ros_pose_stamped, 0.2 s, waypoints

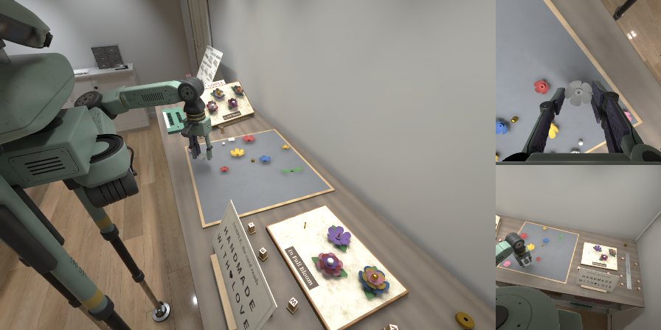R 501 189 935, 0 0 -100, -72 70 0, 45. Base. Camera 397 -567 1406, 29 76 -58, 92 -38 -4
pose: {position: {x: 0.5012, y: 0.1893, z: 0.9347}, orientation: {x: 0.390, y: -0.921, z: 0.000, w: 0.001}}
gripper: {position: 0.0454}
base: {forward: 0.0000, left: 0.0000, turn_left: 0.000}

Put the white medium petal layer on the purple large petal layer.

pose: {position: {x: 0.5245, y: 0.1432, z: 0.9467}, orientation: {x: 0.390, y: -0.921, z: 0.002, w: 0.001}}
gripper: {position: 0.0453}
base: {forward: -0.0001, left: 0.0001, turn_left: 0.000}
